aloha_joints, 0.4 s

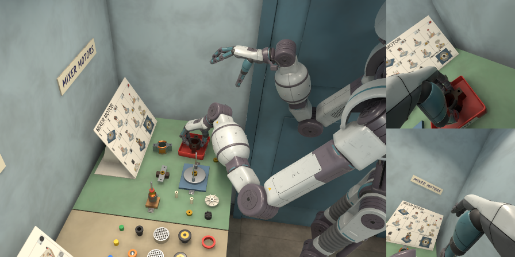R joints 39 5 -23 135 0 -89 24, 628 -8 423, 54 21 -81, 82 9 57, 119, tips 21 -14 152, 30 130 154, 6 130 154. L joints 44 22 -46 95 8 -83 57, 726 71 39, 0 0 -100, -98 -22 0, 47, tips 21 -24 153, 34 -91 155, 8 -91 155. Torso joints 555. Base. Camera 86 1158 1156, 40 -66 -63, -85 -52 1
[0.760, 0.376, -0.799, 1.662, 0.132, -1.454, 0.989, 0.39, 0.021, -0.024, 0.153, 0.034, -0.091, 0.155, 0.008, -0.091, 0.155, 0.678, 0.096, -0.399, 2.353, 0.007, -1.547, 0.412, 1.00, 0.021, -0.014, 0.152, 0.030, 0.130, 0.154, 0.006, 0.130, 0.154, 0.555, 0.000, 0.000, 0.000]

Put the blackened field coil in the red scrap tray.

[0.758, 0.377, -0.799, 1.661, 0.130, -1.451, 0.989, 0.40, 0.021, -0.023, 0.153, 0.034, -0.092, 0.155, 0.007, -0.091, 0.155, 0.677, 0.096, -0.399, 2.353, 0.007, -1.546, 0.412, 1.00, 0.021, -0.014, 0.152, 0.030, 0.130, 0.154, 0.006, 0.130, 0.155, 0.556, 0.000, 0.000, 0.000]
